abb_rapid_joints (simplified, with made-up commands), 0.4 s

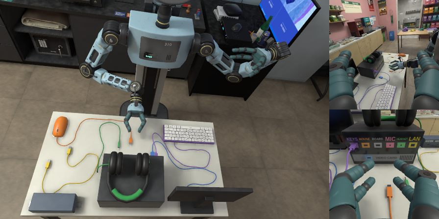R joints 1 32 -55 129 -48 -68 160, 449 -92 106, 96 1 -27, 1 -100 0, 33, tips 19 -25 131, 19 25 131, -19 25 131, -19 -25 131. L joints 5 51 62 115 -41 95 -120, 295 344 483, 40 -92 -7, -91 -39 -14, 112, tips 19 66 131, 19 -66 131, -19 -66 131, -19 66 131. Torso joints 685. Base. Camera 982 -114 1084, -56 15 -82, 2 99 17
T_ROB_R: MoveAbsJ [1.4,32.3,-55.2,129.1,-48.1,-67.7,160.1], v10, fine, tool0;
T_ROB_R: g_MoveTo 33.0;
T_ROB_R: Set_thumb [18.6,-24.6,131.2];
T_ROB_R: Set_index [18.6,24.6,131.1];
T_ROB_R: Set_middle [-18.6,25.2,131.1];
T_ROB_R: Set_ring [-18.6,-25.5,131.1];
T_ROB_L: MoveAbsJ [5.5,51.5,62.2,115.0,-40.6,94.9,-120.5], v10, fine, tool0;
T_ROB_L: g_MoveTo 111.7;
T_ROB_L: Set_thumb [18.6,66.1,131.0];
T_ROB_L: Set_index [18.6,-66.2,131.0];
T_ROB_L: Set_middle [-18.6,-66.2,131.0];
T_ROB_L: Set_ring [-18.6,66.1,131.0];
Set_torso [685.2];
Set_base [0.0,0.0,0.0];

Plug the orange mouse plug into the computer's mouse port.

T_ROB_R: MoveAbsJ [-7.0,32.0,-50.0,125.5,-53.9,-60.0,163.8], v100, fine, tool0;
T_ROB_R: g_MoveTo 32.8;
T_ROB_R: Set_index [18.6,24.7,131.1];
T_ROB_R: Set_middle [-18.6,25.2,131.4];
T_ROB_R: Set_ring [-18.6,-25.6,131.3];
T_ROB_L: MoveAbsJ [5.4,51.5,62.2,114.9,-40.7,94.9,-120.5], v10, fine, tool0;
Set_base [0.1,0.0,0.0];
